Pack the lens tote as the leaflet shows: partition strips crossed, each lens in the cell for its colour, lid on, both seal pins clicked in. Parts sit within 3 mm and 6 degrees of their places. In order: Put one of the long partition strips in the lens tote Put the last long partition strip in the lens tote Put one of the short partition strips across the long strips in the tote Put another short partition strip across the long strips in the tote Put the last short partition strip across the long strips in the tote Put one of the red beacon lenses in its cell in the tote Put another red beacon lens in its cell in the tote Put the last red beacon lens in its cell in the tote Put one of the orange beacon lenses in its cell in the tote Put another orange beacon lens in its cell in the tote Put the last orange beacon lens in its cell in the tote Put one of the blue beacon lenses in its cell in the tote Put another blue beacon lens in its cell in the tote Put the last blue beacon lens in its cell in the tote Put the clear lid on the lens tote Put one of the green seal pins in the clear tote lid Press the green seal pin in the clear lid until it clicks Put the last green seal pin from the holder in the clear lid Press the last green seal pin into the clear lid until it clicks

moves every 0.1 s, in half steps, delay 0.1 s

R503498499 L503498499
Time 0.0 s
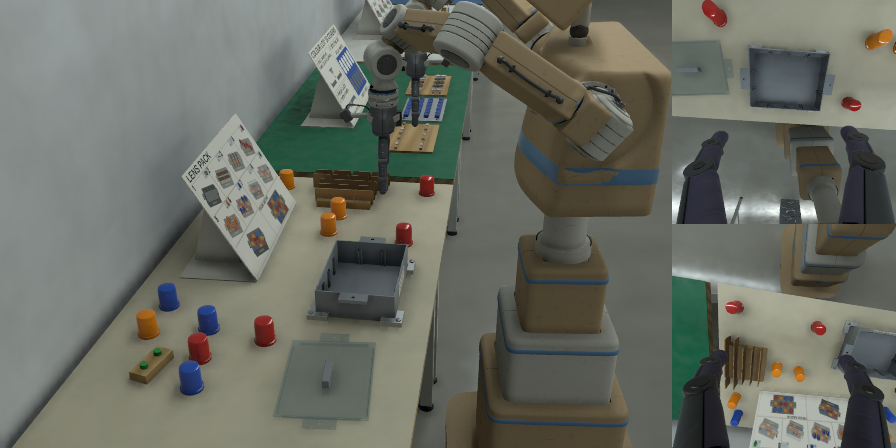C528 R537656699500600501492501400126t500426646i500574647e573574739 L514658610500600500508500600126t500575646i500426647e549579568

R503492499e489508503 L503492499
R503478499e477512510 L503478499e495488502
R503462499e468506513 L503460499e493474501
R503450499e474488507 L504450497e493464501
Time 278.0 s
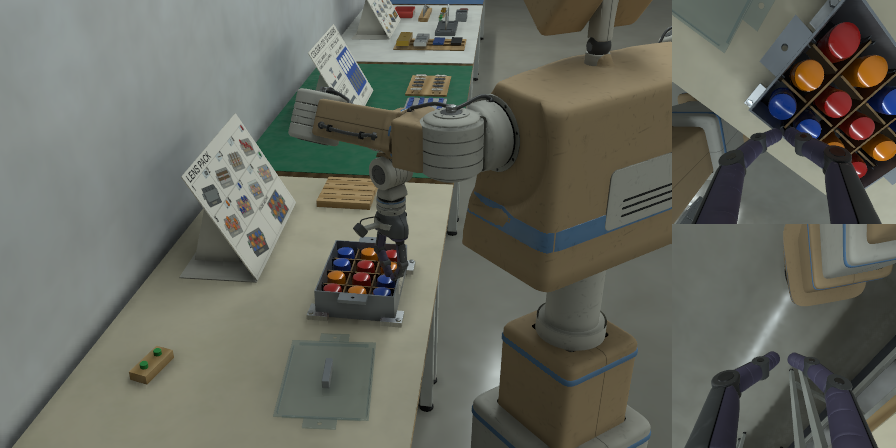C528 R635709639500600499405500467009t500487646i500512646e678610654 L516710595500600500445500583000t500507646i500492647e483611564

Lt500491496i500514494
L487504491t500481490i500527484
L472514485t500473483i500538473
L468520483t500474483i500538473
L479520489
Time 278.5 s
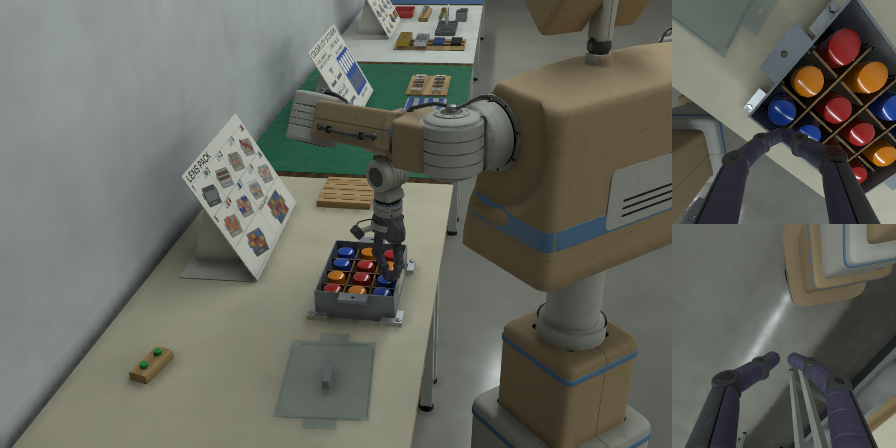C528 R635709639500600499405499467009t500487646i500512646e678610654 L513712594500600500445500583000t500504645i500494646e481613562

L491516491i500538473
L499510493
L502504492
L502500492
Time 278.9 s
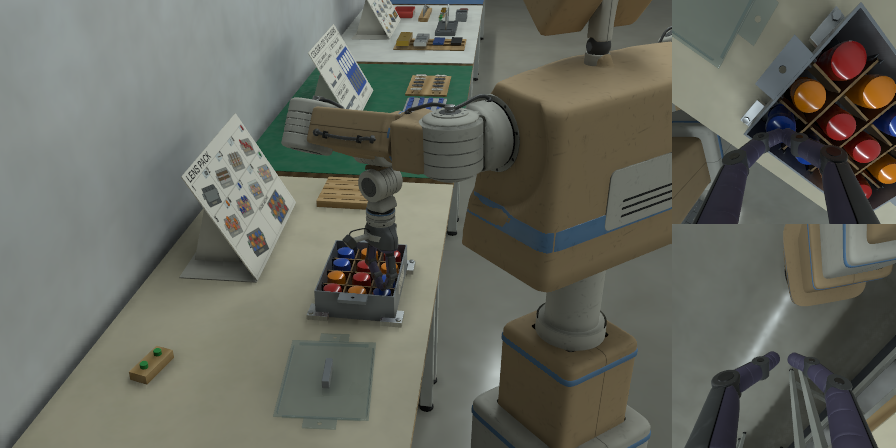C528 R635709639500600499405500467009t500487646i500512646e678610654 L511715592500600500445500583000t500504645i500494646e480614561

L502494492
L501484494
L510476503
L524472510
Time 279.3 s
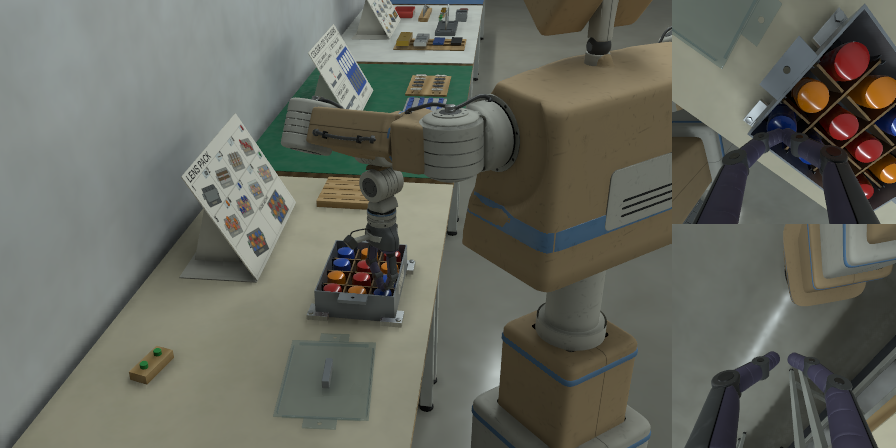C528 R635709639500600499405500467009t500487646i500512646e678610654 L511713592500600500445500583000t500504645i500494646e480613561

L528478512
L522484509
L512492504
L504494500501500498500
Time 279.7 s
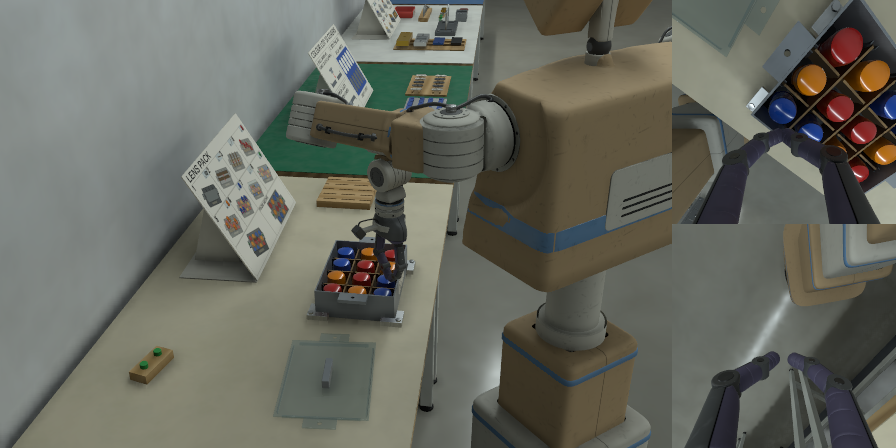C528 R635709639500600499405500467009t500487646i500512646e678610654 L516710594500600500445500583000t500504645i500494646e483611564

hold
hold
L471498503
L441498510
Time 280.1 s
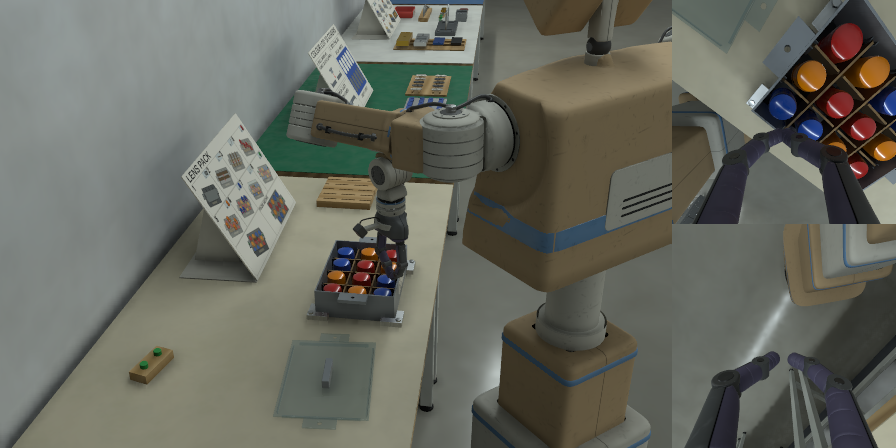C528 R635709639500600499405500467009t500487646i500512646e678610654 L516709594501600500445500584000t500504645i500494646e482611563

L415498517
L408500517
L413498516
L431498511501500503500
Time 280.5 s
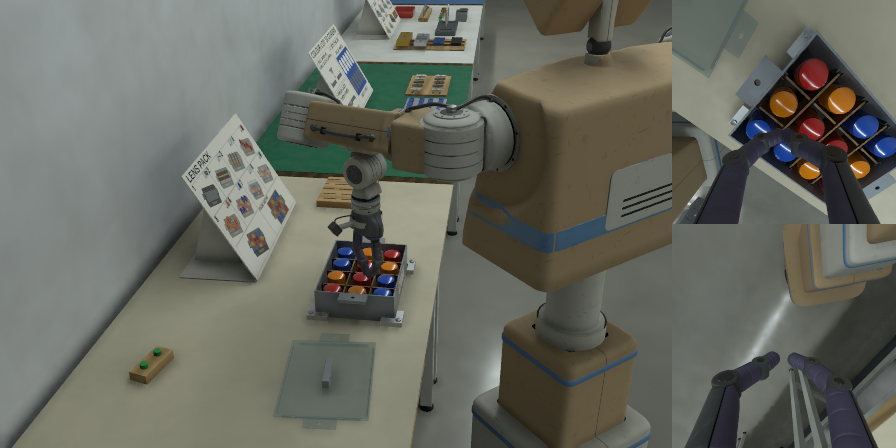C528 R635709639500600499405500467009t500487646i500512646e678610654 L499710598501600500445501583000t500504645i500494646e478610558

L453496507
L469498504
L484498501
L494498499
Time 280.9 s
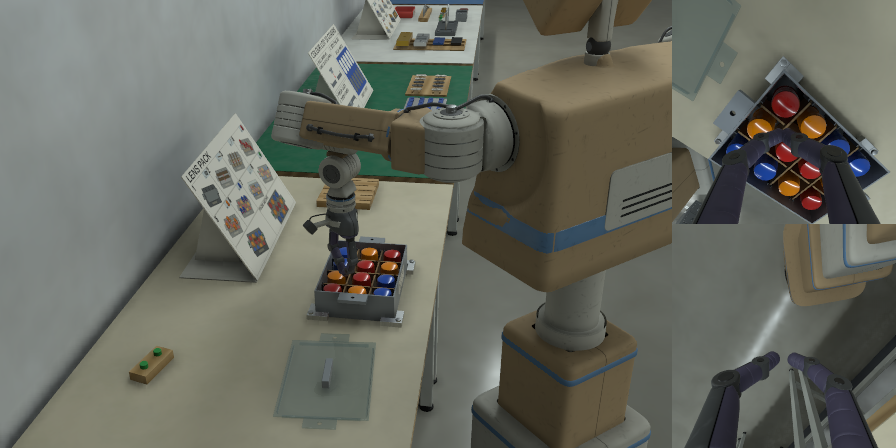C528 R635709639500600499405500467009t500487646i500512646e678610654 L490710600500600500445500583000t500504645i500494646e477610557

hold
hold
hold
L488508489
L476518481
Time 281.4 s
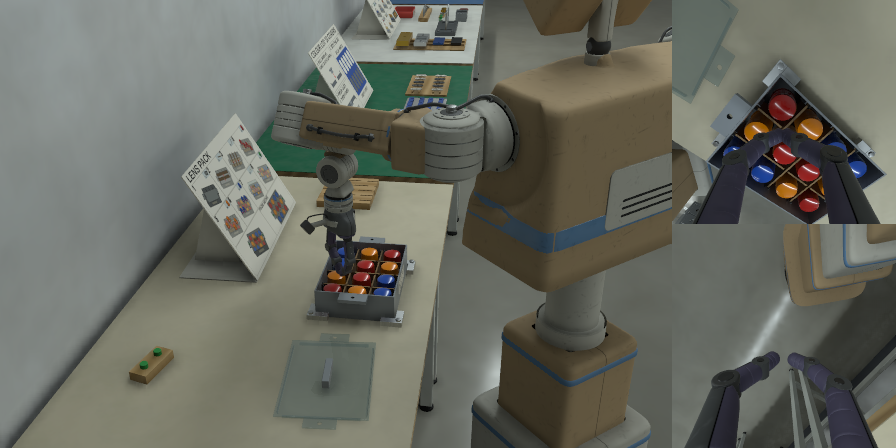C528 R635709639500600499405500467009t500487646i500512646e678610654 L489710600500600500445500584000t500504645i500494646e476610556

L478524482
L489520490
L497512494
L497506494
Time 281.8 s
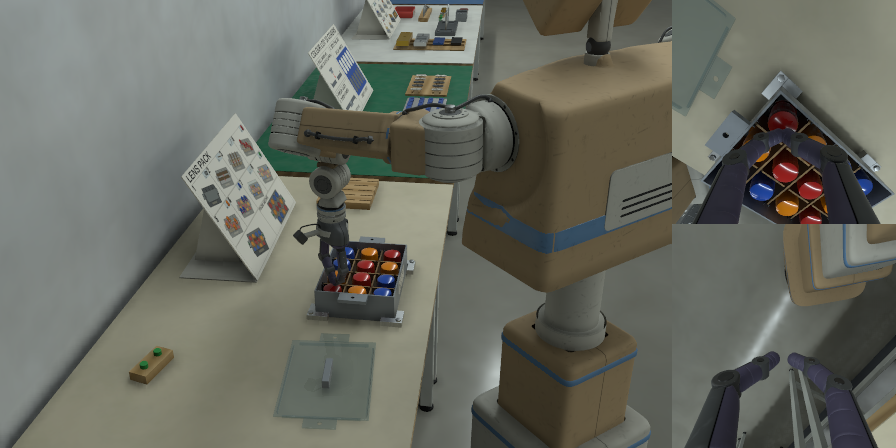C528 R635709639500600499405500467009t500487646i500512646e678610654 L486715598500600500445500583000t500504645i500494646e476612555

L495502493
L497498494
L497494494
L500486496e501486503
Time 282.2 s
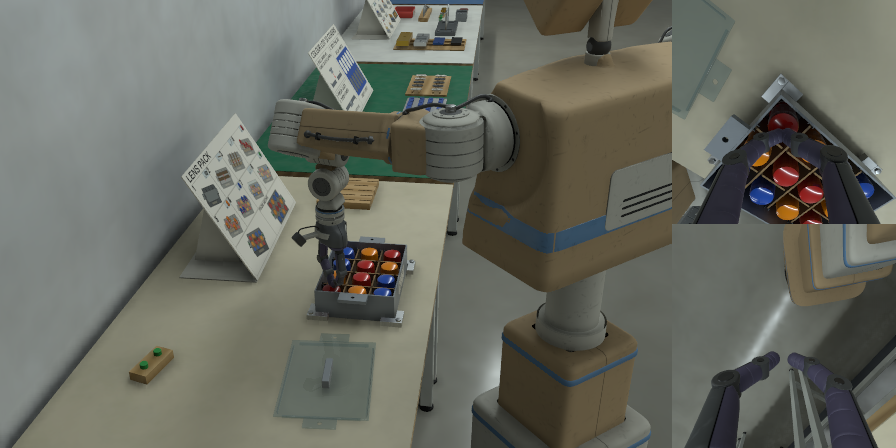C528 R635709639500600499405500467009t500487646i500512646e678610654 L485715597500600500445500583000t500504645i500494646e475612554

L513476505
L525468513
L525474513
L518484509
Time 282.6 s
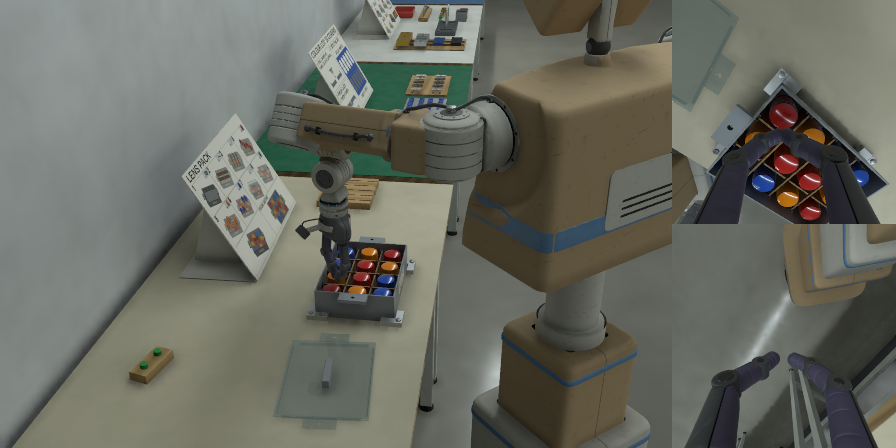C528 R635709639500600499405500467009t500487646i500512646e678610654 L488710599499600500445499583000t500504645i500494646e476609556

L510492503
hold
hold
hold
B502500500
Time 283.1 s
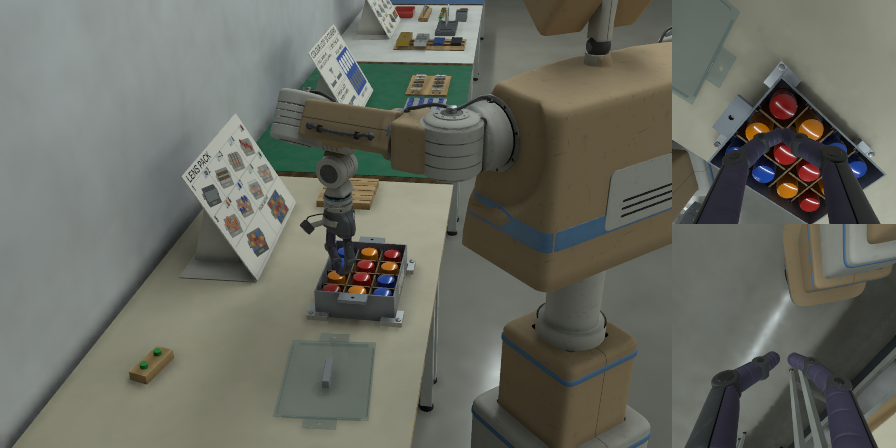C528 R635709639500600499405500467009t500487646i500512646e678610654 L489709600500600500445500583000t500504645i500494646e477609557

B509499500
B518497500
B527495501
B535493501
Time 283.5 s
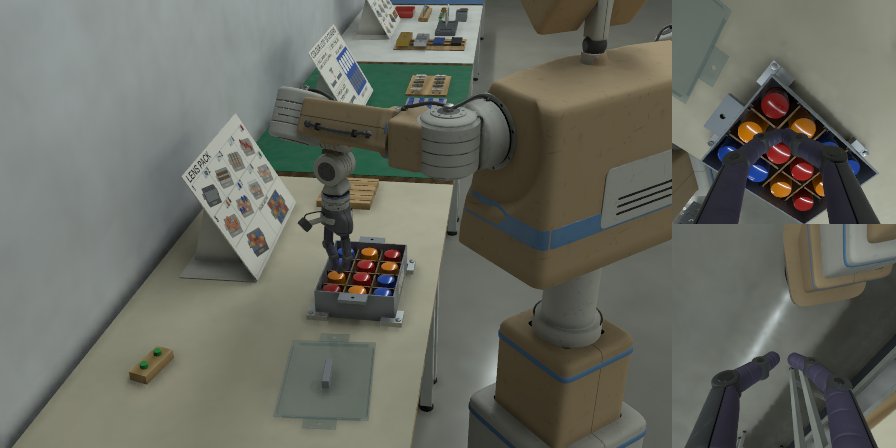C528 R633709645500600500405500467009t500487646i500512646e675610660 L487709605500600500445500583000t500504645i500494646e474609563

B538493500
B538493500
B535494500
B529495501
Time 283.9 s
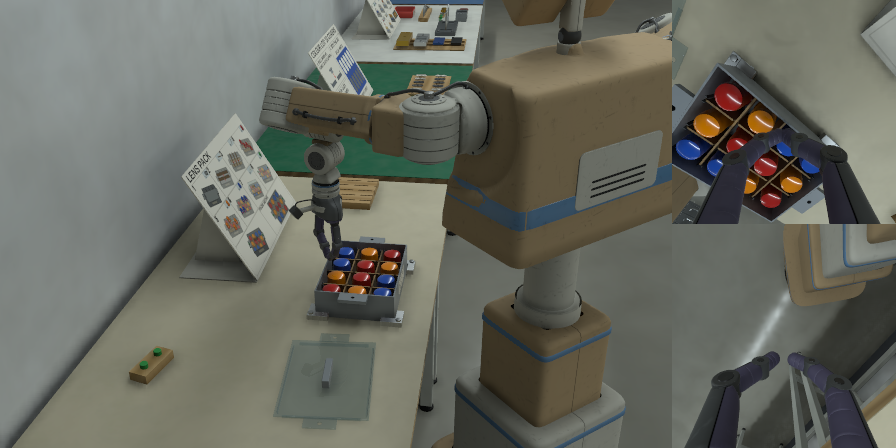C528 R627709660500600499406500467009t500487646i500512646e670610674 L482710620500600500445500583000t500504645i500494646e469609577

B521496501
hold
hold
L501496494
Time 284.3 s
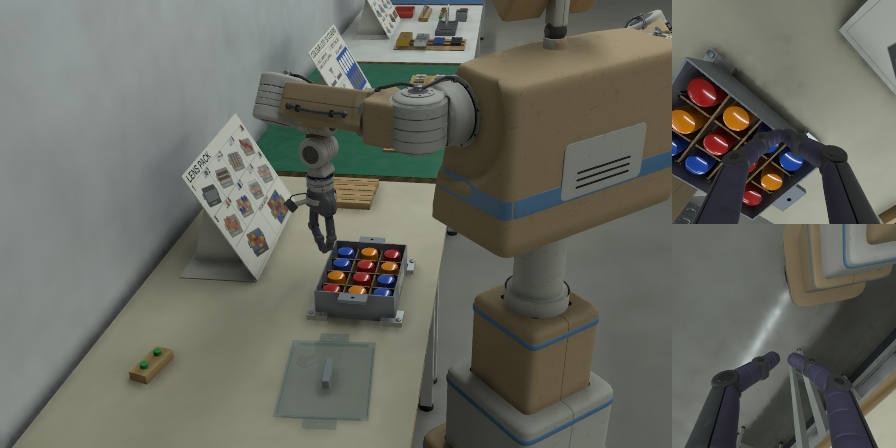C528 R625709665500600499406499467009t500487646i500512646e668610680 L480709625500600500445500583000t500504645i500494646e467608582

hold
hold
hold
hold
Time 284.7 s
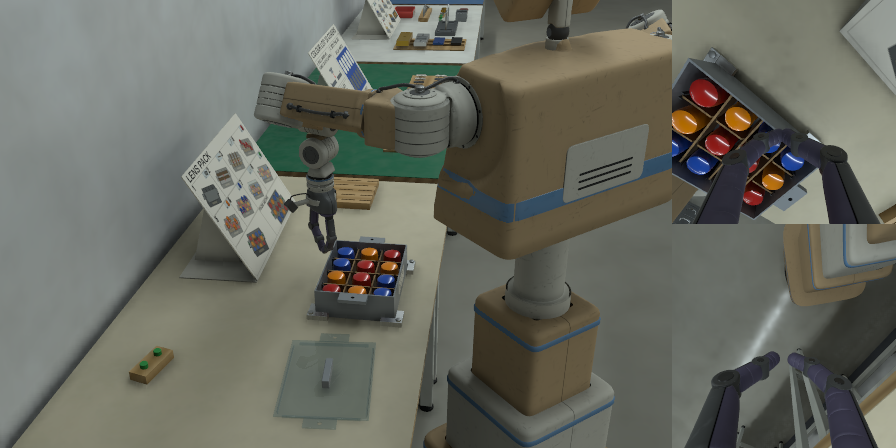C528 R625709665500600499406500467009t500487646i500512646e668610680 L480709625500600500445500583000t500504645i500494646e467609582

hold
hold
hold
hold
L523498516
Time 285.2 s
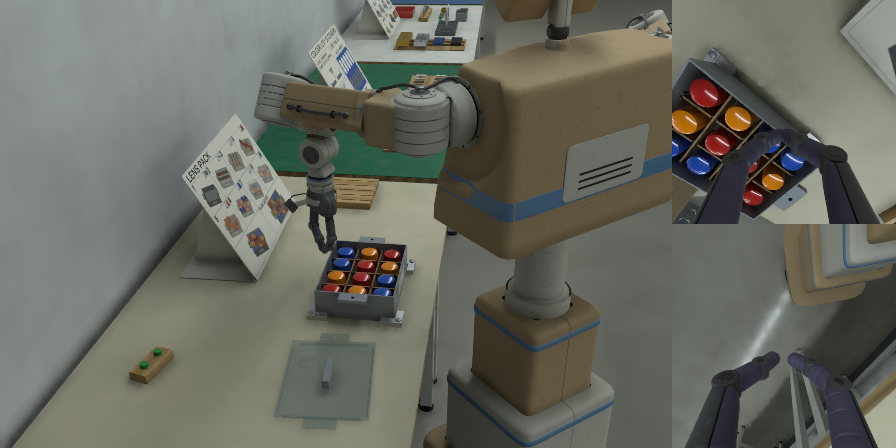C528 R625709664500600500406500467009t500487646i500512646e668610680 L480709625500600500445500583000t500504645i500494646e467609582

L545498535
L562498550
L564498554
L559496547
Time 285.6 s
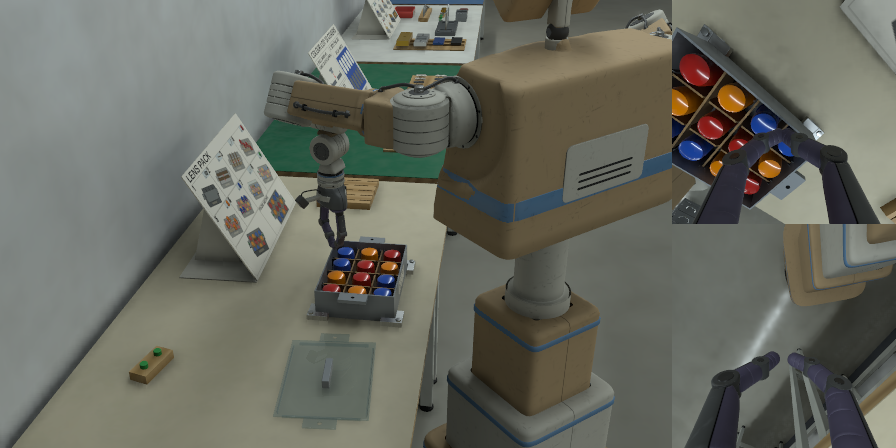C528 R625709664500600500406500467009t500487646i500512646e668610680 L489709633500600500445500583000t500504645i500494646e475610591

L545496535
L527498518
L513498509
L505498503
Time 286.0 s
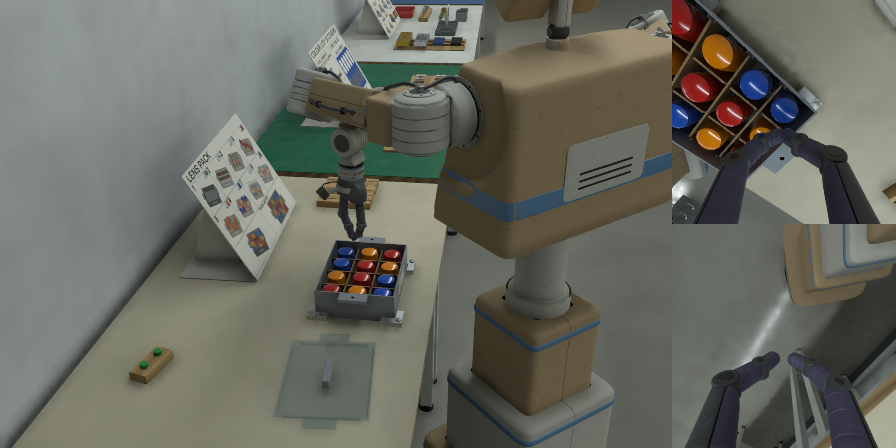C528 R625709664500600499406500467009t500487646i500512646e668610680 L497709640500600500445500583000t500504645i500494646e482611596

hold
hold
hold
L486506484501500498500
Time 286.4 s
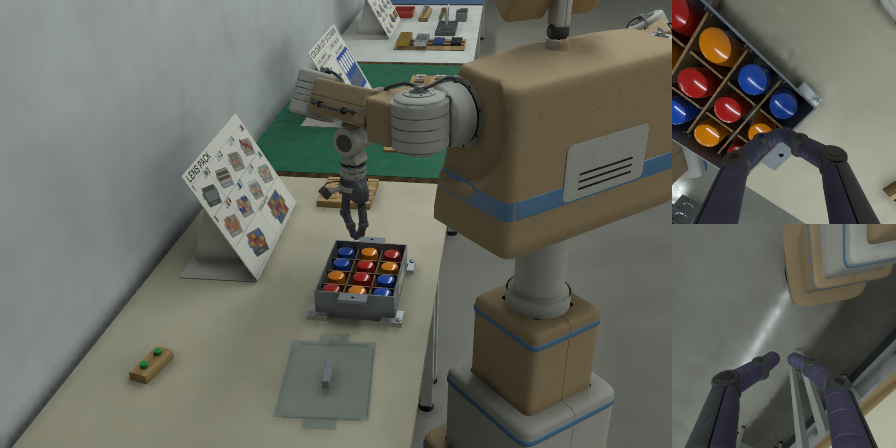C528 R625709664500600499406500467009t500487646i500512646e668610680 L498710640500600500445500583000t500504645i500494646e482611596

L472514472
L472520472
L482520482
L493516492
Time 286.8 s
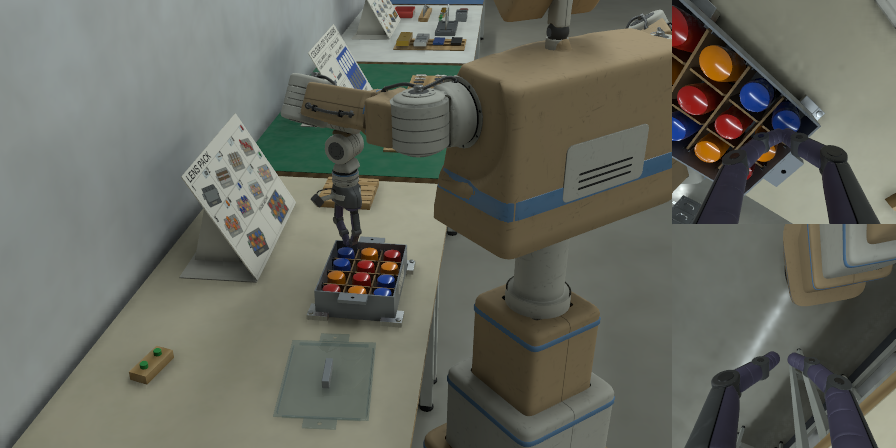C528 R625709664500600499406500467009t500487646i500512646e668610680 L493713636500600500445500583000t500504645i500494646e478614593

L496510498
L499502502
L501498503
L502490501
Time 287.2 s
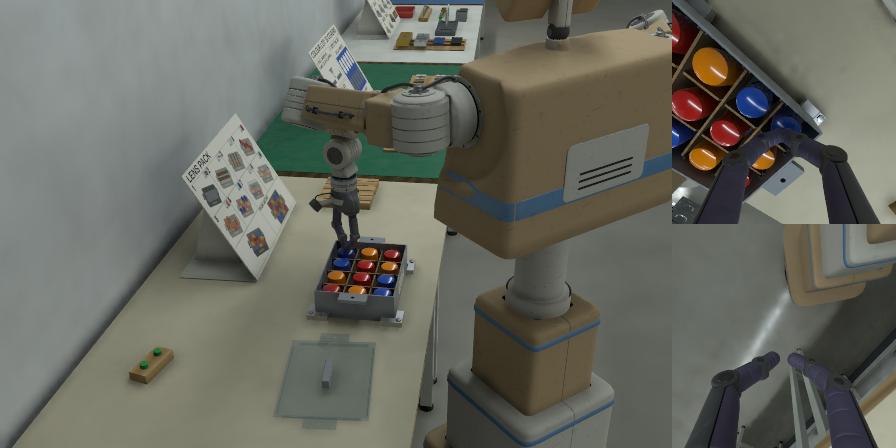C528 R625709664500600499406500467009t500487646i500512646e668610680 L493715637500600500445500583000t500504645i500494646e478615593

L502482501
L513474509
L525472517
L527478517
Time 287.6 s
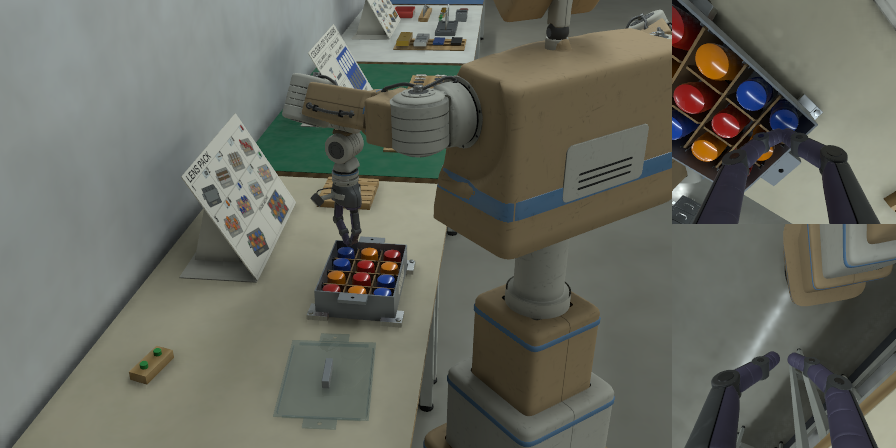C528 R625709664500600499406500467009t500487646i500512646e668610680 L495711639500600500445500583000t500504645i500494646e480612595

L519486512
hold
hold
hold
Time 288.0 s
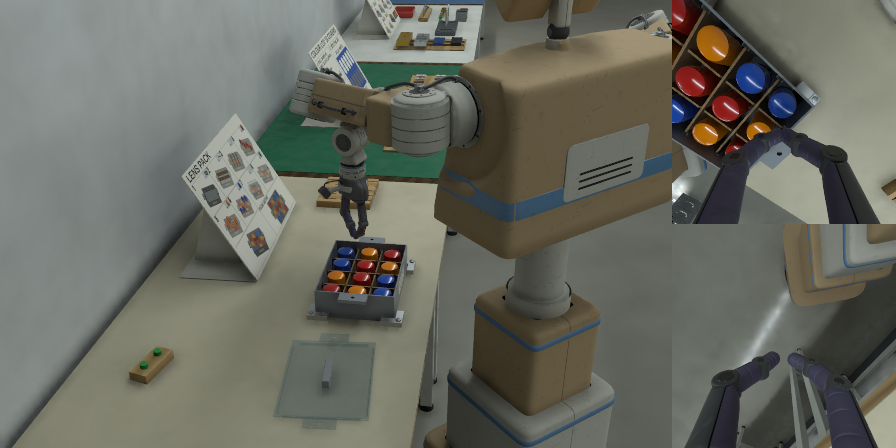C528 R625709664500600499406500467009t500487646i500512646e668610680 L497709641500600500445500583000t500504645i500494646e482612596

B496501500
B484503500
B468506500
B455508500
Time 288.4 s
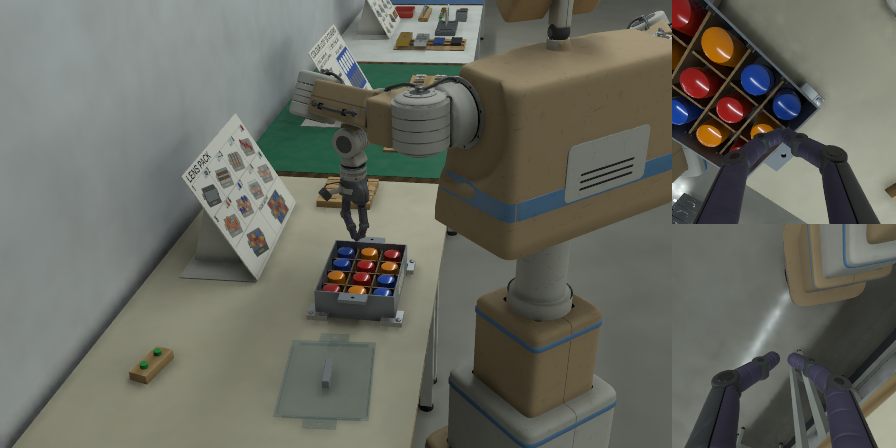C528 R627709659500600499406499467009t500487646i500512646e671610673 L499710636501600500445501583000t500504645i500494646e484612590

B450509500
B452509500
B463507500
B478504500
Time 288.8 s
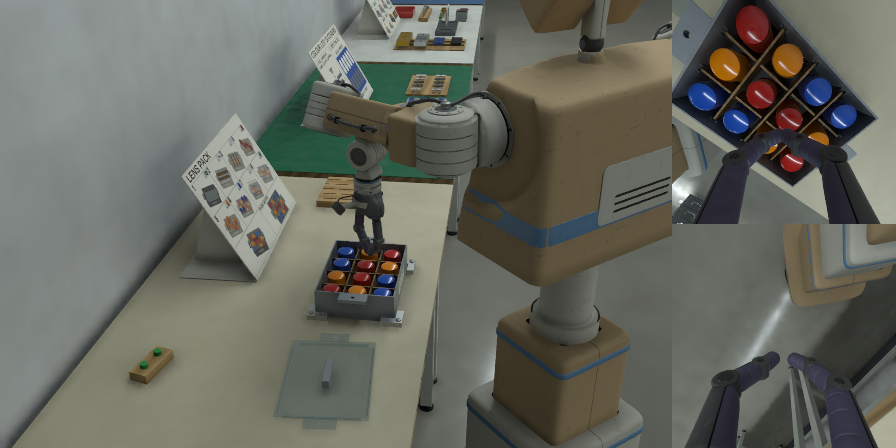C528 R634709640500600500406500467009t500487646i500512646e677610656 L506709616500600501445500583000t500504645i500494646e491612573

hold
hold
L500498500
hold
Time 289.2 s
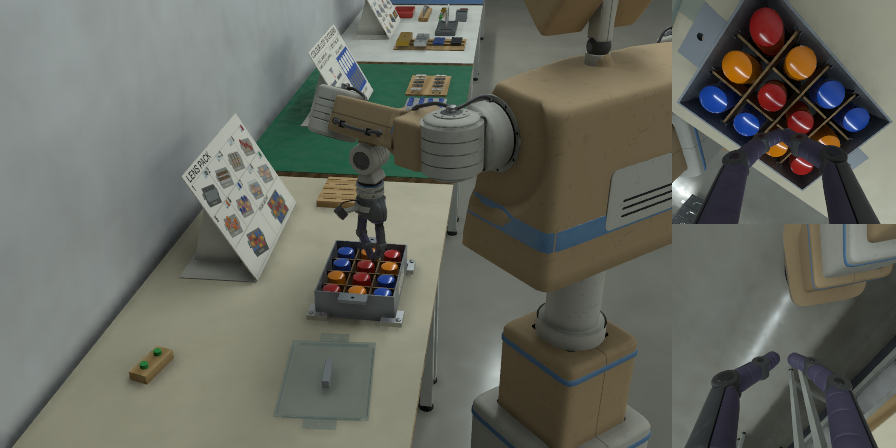C528 R634709640500600499406500467009t500487646i500512646e677610654 L507710616500600500445500583000t500504645i500494646e492612571

hold
hold
hold
L491498470500492500500
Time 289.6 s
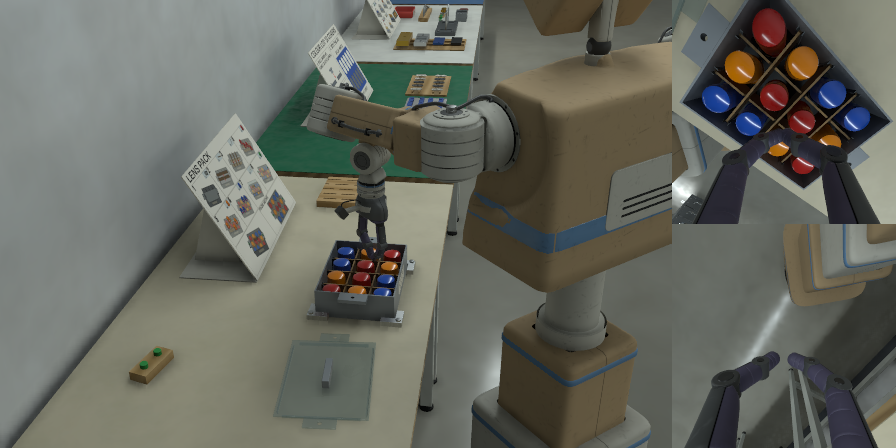C528 R635709639500600500406500467009t500487646i500512646e678610654 L507709615500600500445500583000t500504645i500494646e491612571

L482498439500482500500t500480488i500532479
L472500407500472500500t500496496i500513492
L470502389500466500500t500512500i500492499
L467502381500464500500t500515501i500487501
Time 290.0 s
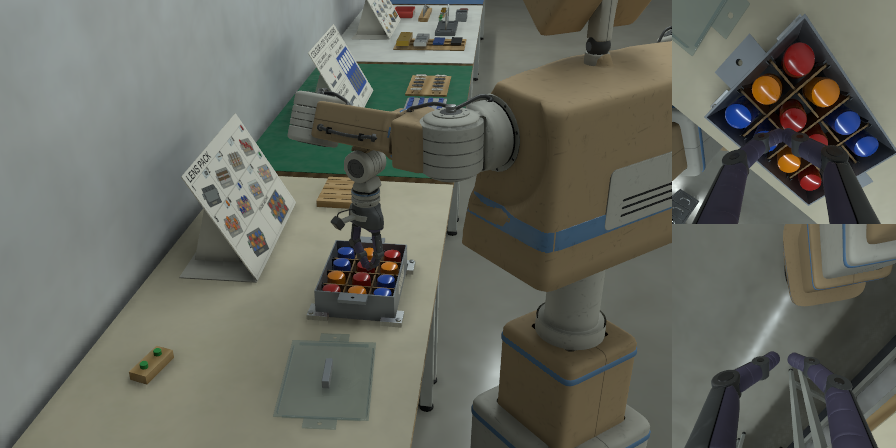C528 R635709639500600499406499467009t500487646i500512646e678610654 L502710599500600501431499572000t500507644i500494645e479612559

L466500383498464499500
L466500383499462497500i500491502
L466502383498462499500
L467502381498464499500e462496399
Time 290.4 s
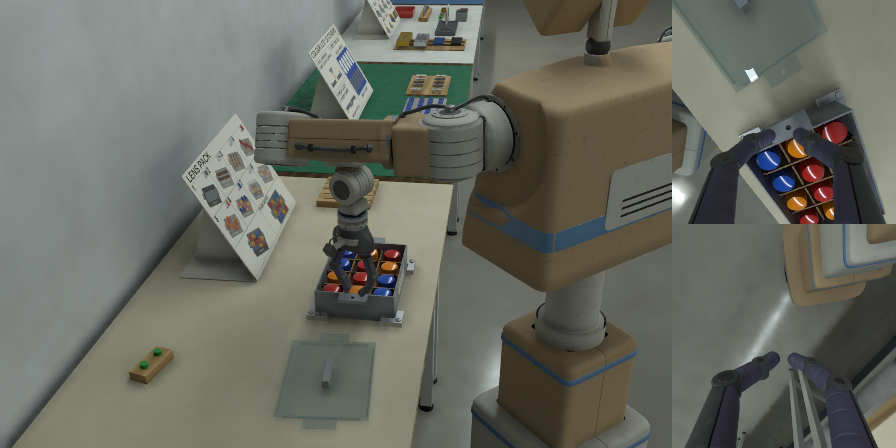C528 R635709639500600499406499467009t500487646i500512646e678610654 L495710576500600501414499551021t500519646i500482647e467613539

L468502384498464499500
L467500386500464500500
L466502383498464499500
L470506389498466499500
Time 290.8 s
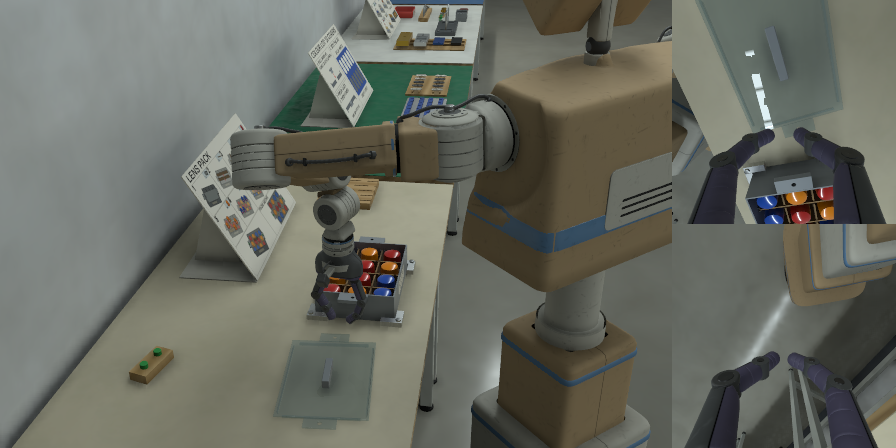C528 R635709639500600499406500467009t500487646i500512646e678610654 L488711553500600501404500528021t500519646i500481647e462612515

L473512400498470499500
L479524424499476502500
L486532445499484502500
L492530471500490500500
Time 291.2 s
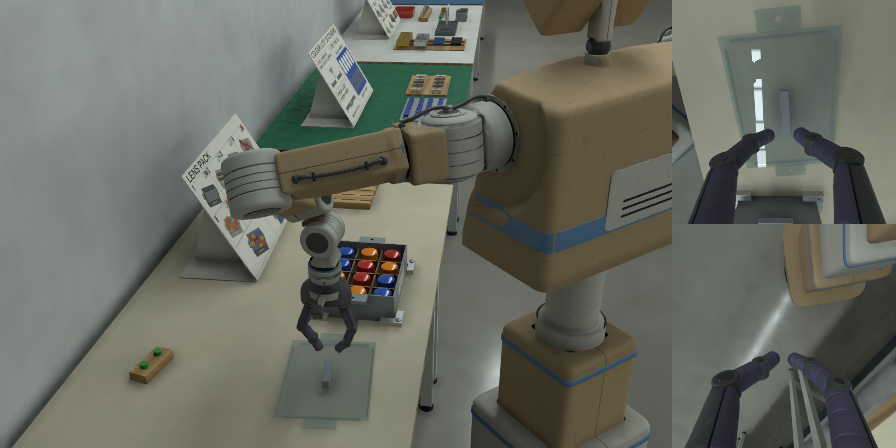C528 R635709639500600500406500467009t500487646i500512646e678610654 L483716536500600500401500511021t500519646i500481647e464613498

L498522487500496500500
hold
hold
L503498499
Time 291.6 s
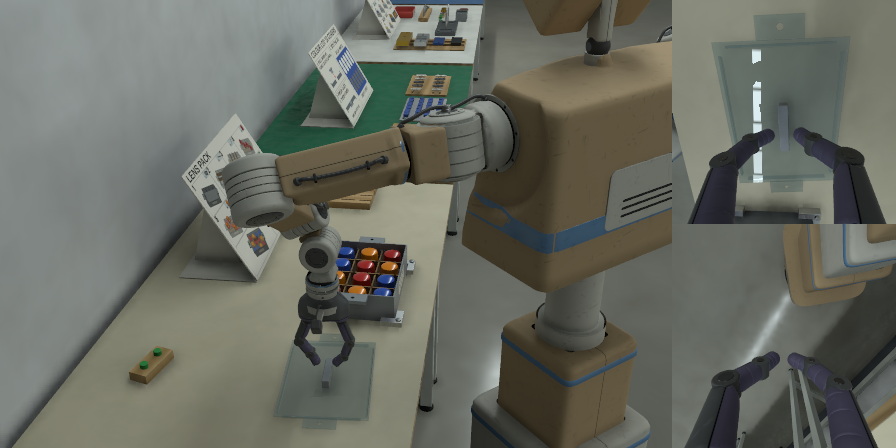C528 R634709639500600500406500467009t500487646i500512646e677610654 L483719535500600500400500509021t500519646i500481647e464614497

hold
L503500499
L503516504
L503534506
L503538504
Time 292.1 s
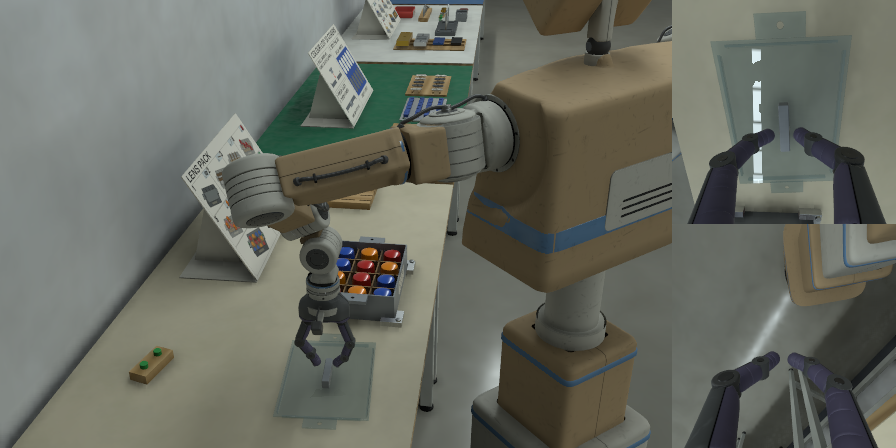C528 R635709639500600500406500467009t500487646i500512646e677610654 L483721535500600500400500509021t500519646i500481647e464616499

L503528499
L501514498
hold
hold
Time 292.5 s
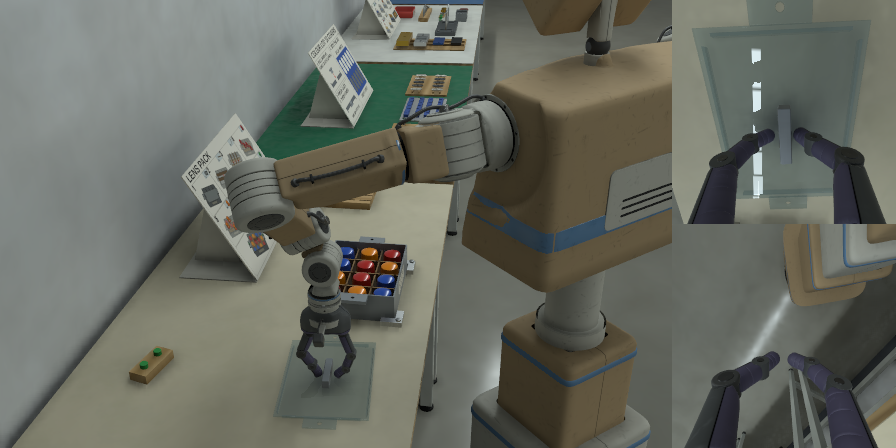C528 R635709639500600500406500467009t500487646i500512646e678610654 L483727536500600500400500509021t500519646i500482646e464618501

R501498498
Li500499500
Lt500501500
Lt500496500i500504500
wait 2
Lt500496500i500504500
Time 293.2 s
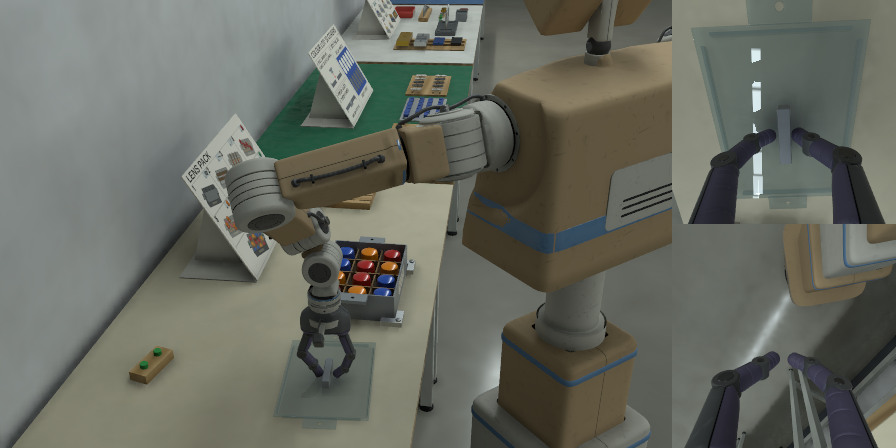C528 R635709639500600500406500467009t500487646i500512646e677610654 L483727536500600500400500509015t500516646i500484646e464618501

Lt500496500i500504500
Lt500495500i500504500
L504498497t500499500i500500501
L504488497t500490496i500515494
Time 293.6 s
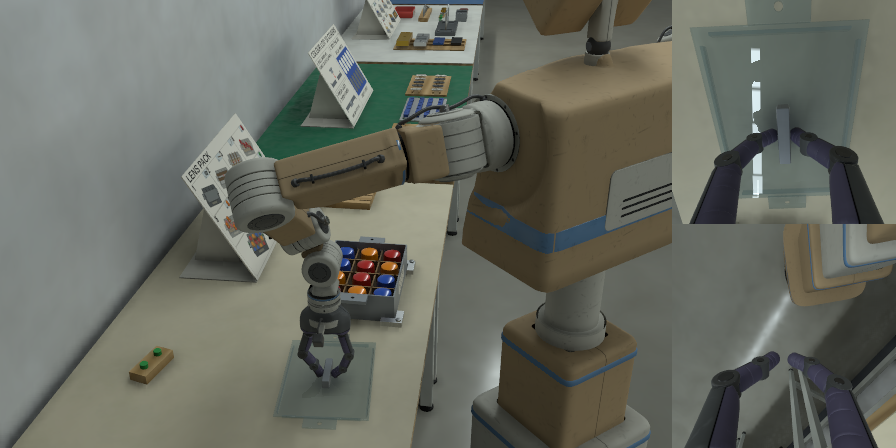C528 R635709639500600500406500467009t500487646i500512646e677610654 L483727536500600500400500509012t500514647i500486647e464618501

L504474497t500480490i500529484
L501458498t500473484i500539474
L501452498i500537475
L500458500t500473485i500538475
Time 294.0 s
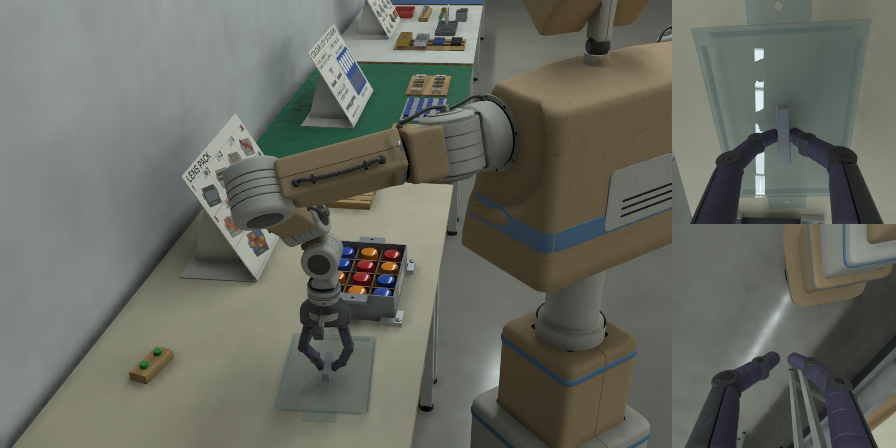C528 R634709639500600500406500467009t500487646i500512646e678610654 L483720536500600500400500509007t500512645i500488646e464615498

L502474501
L503486499
hold
L501496498
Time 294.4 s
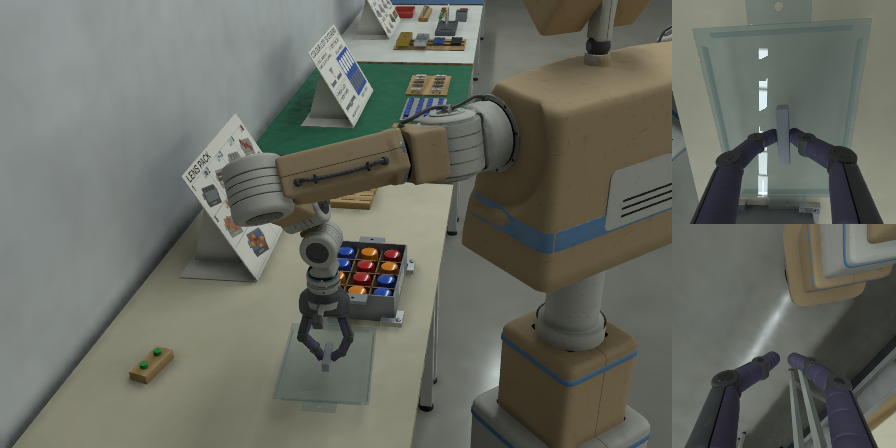C528 R634709639500600500406500467009t500487646i500512646e677610654 L483717536500600500400500509007t500512645i500488646e464614497

hold
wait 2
L503498499
L504498502
hold
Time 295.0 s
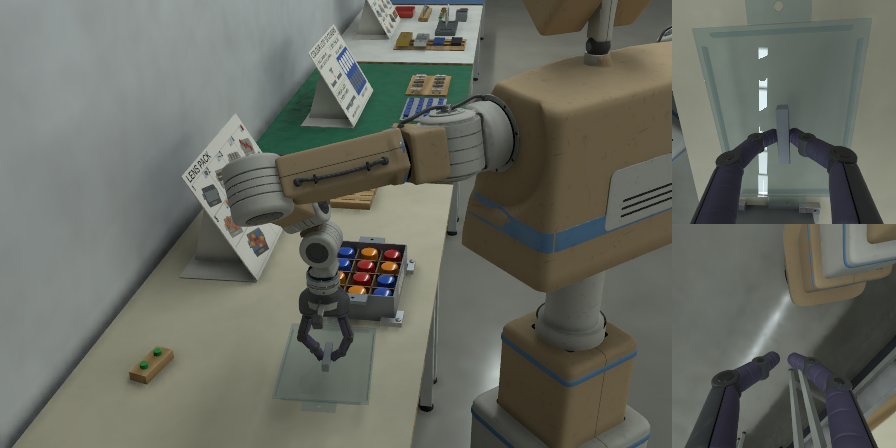C528 R634709639500600500406500467009t500487646i500512646e678610654 L483717536500600500400500509007t500512645i500488646e464614497

hold
hold
L501470498
L501444498
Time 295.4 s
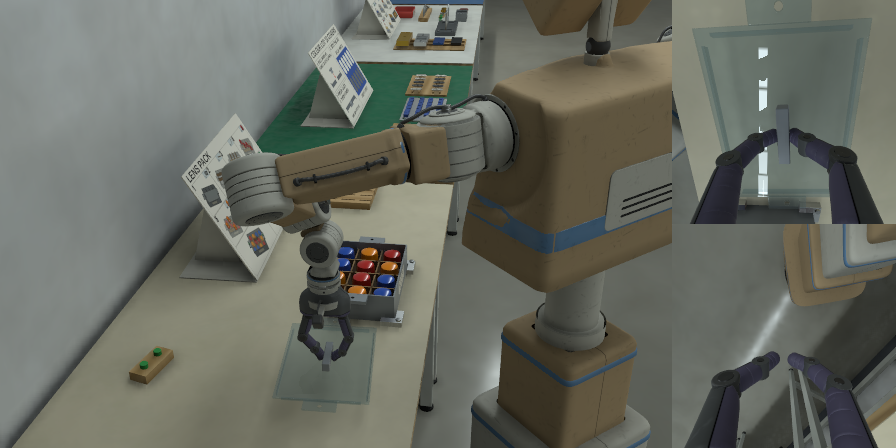C528 R634709639500600500406500467009t500487646i500512646e678610654 L483715536500600500400500509007t500512645i500488646e464613497

L504436497
L504442497
L503458499
L500476500
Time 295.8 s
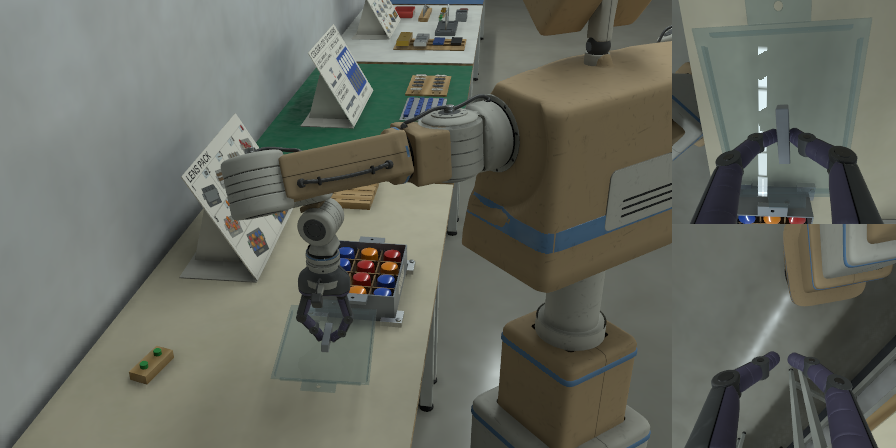C528 R635709639500600500406500467009t500487646i500512646e677610654 L484704536500600500400500509007t500512645i500488646e465610493

L500488500
hold
hold
hold
B502504495
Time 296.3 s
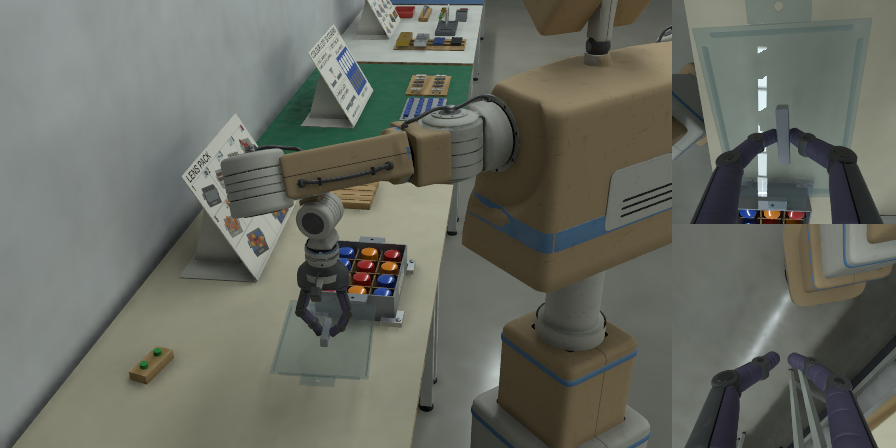C528 R634709639500600500406500467009t500487646i500512646e677610654 L483703536500600500400500509007t500512645i500488646e465609493

B509513481
B520526463
B528535449
B530539444
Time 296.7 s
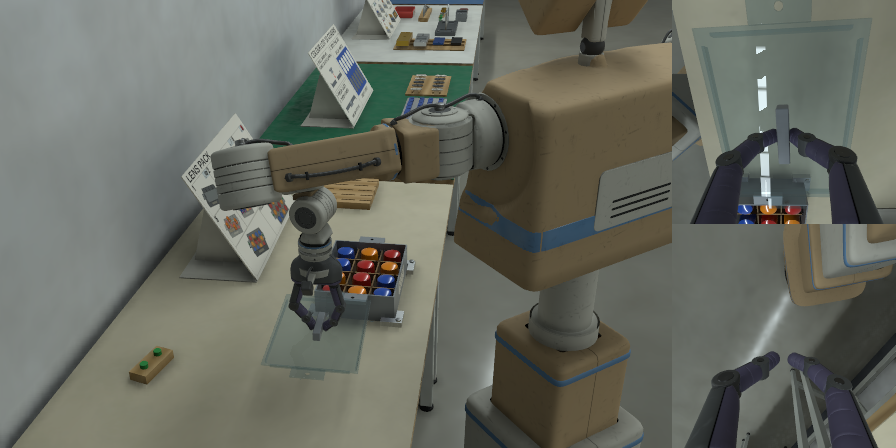C528 R633709637499600500403499474009t500487646i500512646e675610648 L475703545499600500401499516007t500512645i500488646e449609506

B528537447
B521527461
L512492495 B512515479
hold
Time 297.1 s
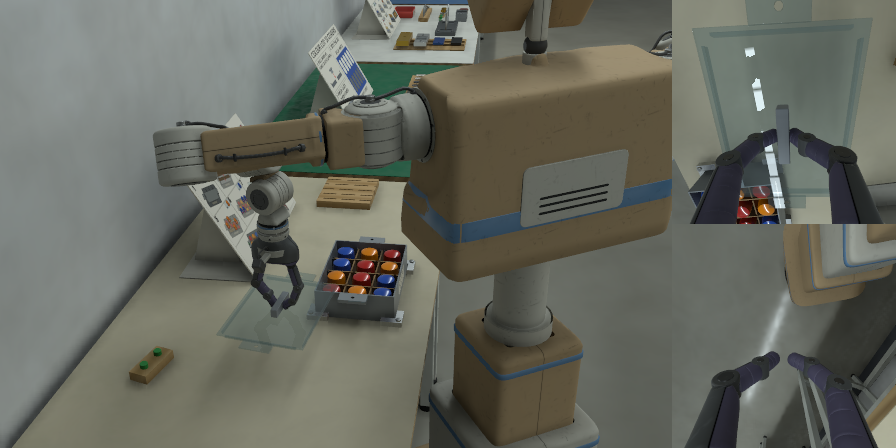C528 R627709634500600500401500487009t500487646i500512646e674610640 L458704564500600500404500529007t500512645i500488646e432609526

hold
Lt500475486i500539474
hold
hold
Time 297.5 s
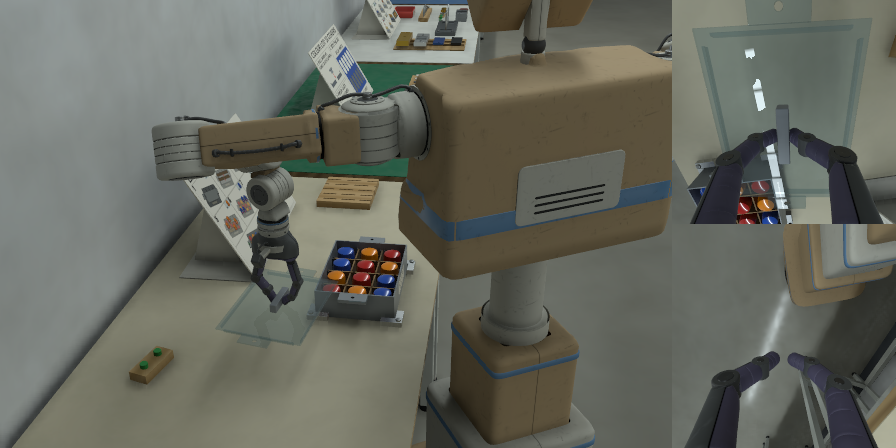C528 R628709634500600500401499487009t500487646i500512646e673610640 L459703564500600500404500529007t500512645i500488646e432609526

hold
hold
hold
hold
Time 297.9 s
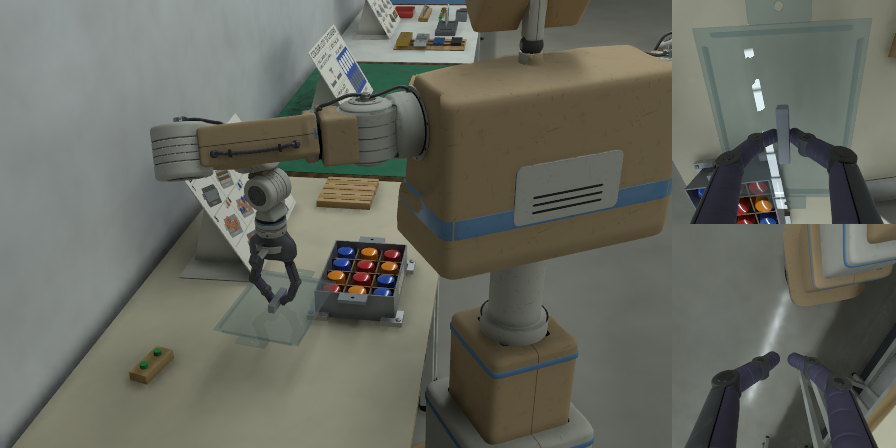C528 R628709634500600500401500487009t500487646i500512646e673610640 L459703564500600500404500529007t500512645i500488646e432609525

hold
L520498522500498500500
L541500546
L561500570501496498500
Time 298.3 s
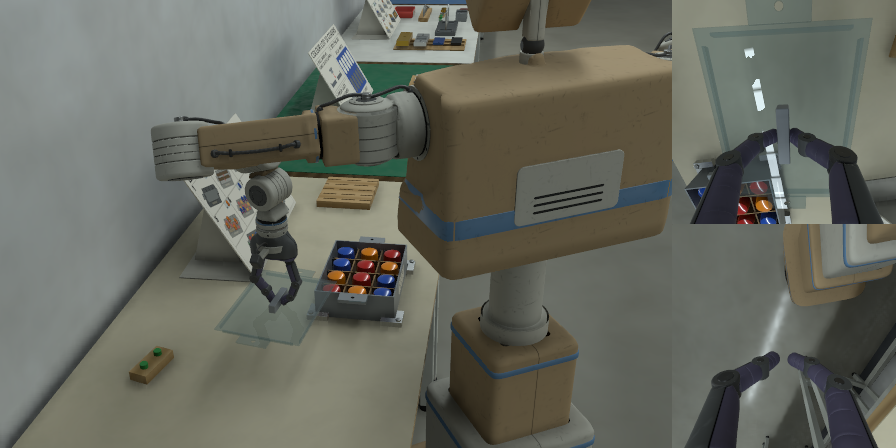C528 R628709634500600500401500487009t500487646i500512646e673610640 L461703567500600500404500529007t500512645i500488646e432610533

L572500583499494497500
L579500586499494497500
L581502587501496498500
L582502590501494498500e556496626
